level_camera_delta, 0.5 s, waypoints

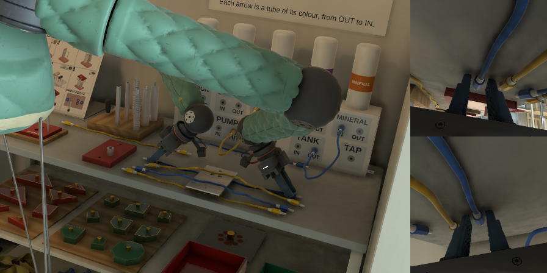R 307 678 1343, 60 77 -23, 36 0 93, 22. L -95 679 1494, -60 77 22, -35 0 -94, 23. Base. Camera 1535, 3 37 93, 100 -9 0

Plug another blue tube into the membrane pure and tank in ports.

R500501500500500500478 L500500500500500500477 B500500500
